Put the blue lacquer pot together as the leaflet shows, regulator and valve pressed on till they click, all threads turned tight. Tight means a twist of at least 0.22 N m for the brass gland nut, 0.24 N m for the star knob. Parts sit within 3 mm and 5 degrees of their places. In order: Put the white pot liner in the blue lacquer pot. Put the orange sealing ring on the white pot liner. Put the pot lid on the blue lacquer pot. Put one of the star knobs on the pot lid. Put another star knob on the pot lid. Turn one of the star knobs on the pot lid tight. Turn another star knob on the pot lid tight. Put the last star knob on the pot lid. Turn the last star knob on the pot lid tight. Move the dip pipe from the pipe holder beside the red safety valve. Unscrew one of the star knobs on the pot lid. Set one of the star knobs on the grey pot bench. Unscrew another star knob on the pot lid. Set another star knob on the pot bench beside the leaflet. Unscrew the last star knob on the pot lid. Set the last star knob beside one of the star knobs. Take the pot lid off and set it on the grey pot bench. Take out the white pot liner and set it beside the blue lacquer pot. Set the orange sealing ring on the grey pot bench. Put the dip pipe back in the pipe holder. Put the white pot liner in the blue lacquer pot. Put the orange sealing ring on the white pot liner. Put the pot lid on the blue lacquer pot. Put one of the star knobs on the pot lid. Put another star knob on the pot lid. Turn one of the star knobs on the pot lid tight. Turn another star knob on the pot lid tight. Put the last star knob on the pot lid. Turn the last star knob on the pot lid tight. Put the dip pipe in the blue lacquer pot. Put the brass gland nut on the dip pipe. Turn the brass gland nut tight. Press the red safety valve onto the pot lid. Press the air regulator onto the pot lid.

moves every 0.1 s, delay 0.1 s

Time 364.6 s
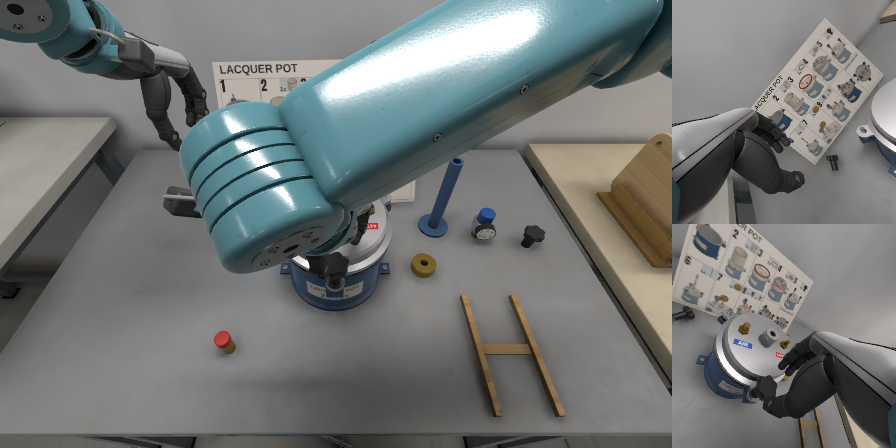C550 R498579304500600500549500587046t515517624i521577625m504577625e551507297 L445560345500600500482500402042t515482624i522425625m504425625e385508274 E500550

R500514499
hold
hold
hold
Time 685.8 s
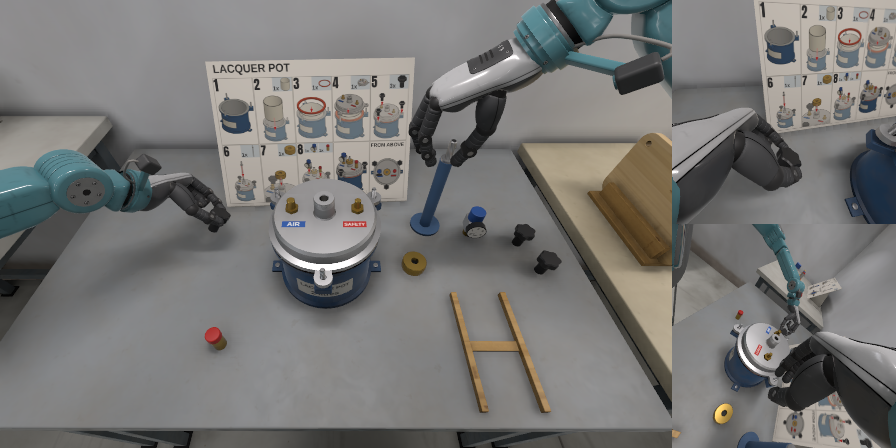C550 R533561331500600500402500517018t515530624i521563625m504563625e603548288 L441608347568572490511476404017t515475624i514431625m506455564e374552266 E500550

L493500491503512486500
L493500490503512485500
L494499490503512485500
L494499490503512485500
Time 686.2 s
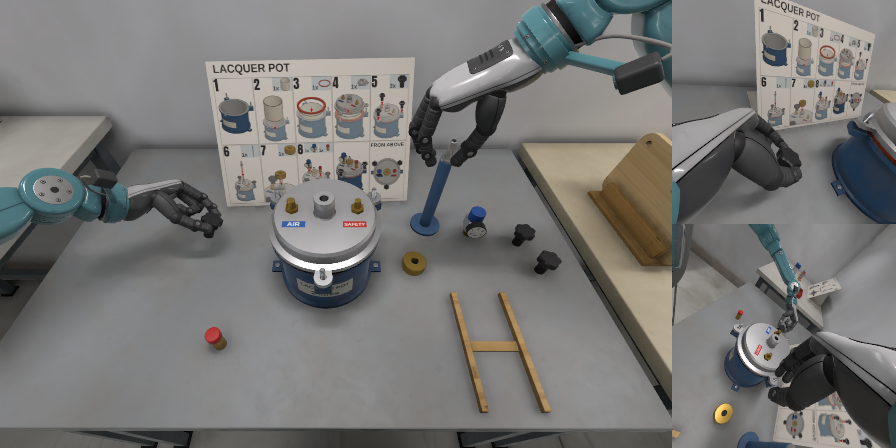C550 R533561331500600500402500517018t515530624i521563625m504563625e602548288 L438607343580557481490480402017t515475624i514431625m506455564e374558262 E500550

L494499490503512485500
L494499490503512485500
L495499491503512485500t500482495i503518495m500499499
L495501491502512486500
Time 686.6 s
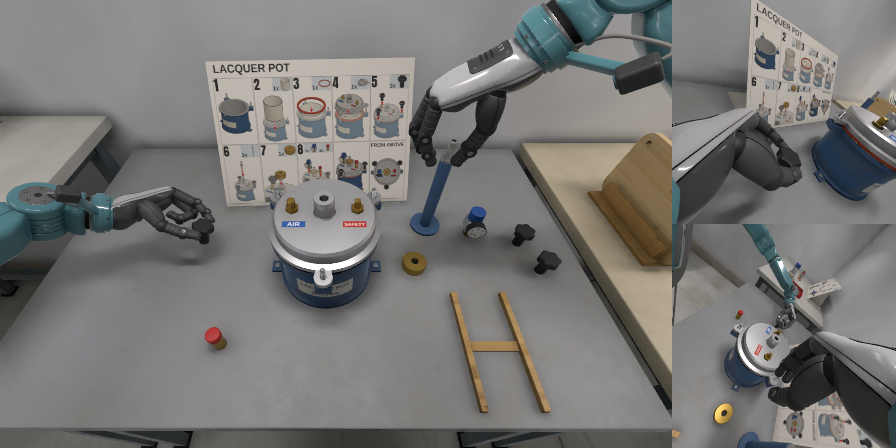C550 R533561331500600500402500517018t515530624i521563625m504563625e603548288 L436606338586540468470489405017t515475624i514431625m506455564e377566263 E500550

L496508492502510488500e518523509
L497514494502507490500e520525509
L498520496501505494500e521522508
L499522498500503497500e520517508
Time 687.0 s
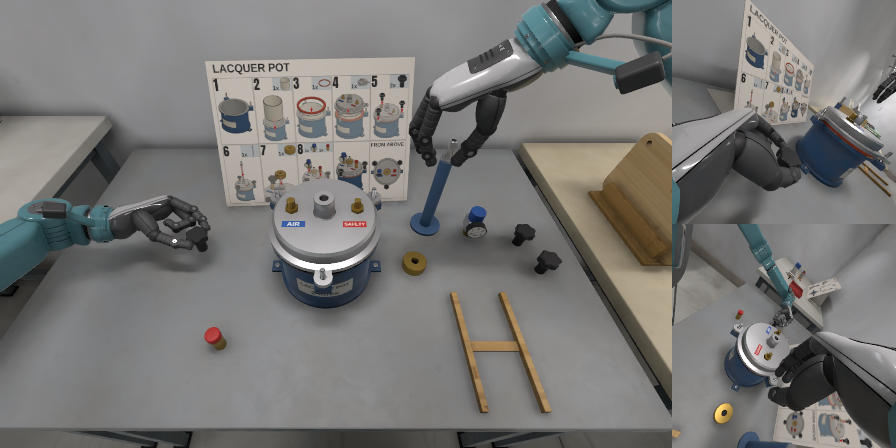C550 R533561331500600500402500517018t515530624i521563625m504563625e603548288 L434609335587527459458498409017t513475624i515431625m506454563e385575267 E500550

L500522499e517514507
L500519500e514511506
L500511500e509506503
hold
